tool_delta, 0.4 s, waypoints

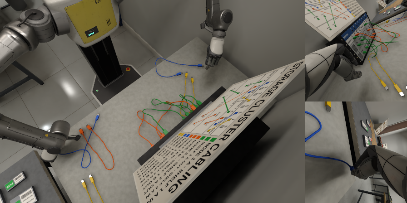R -540 891 70, -50 85 15, -27 1 -96, 0, tips 17 40 135, 17 63 137, 7 49 68, -11 46 61. L 298 748 525, -7 97 -24, 11 25 96, 11, tips 15 -31 134, 16 -70 135, 7 -47 80, -11 -43 71. Base. Camera 941, -1 93 38, 100 1 0

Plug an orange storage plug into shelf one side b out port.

R516503528498500499500t504518493i504481493r500500499 L499500501500500500501t500500500i500500501m500500499r500500499 B500500500
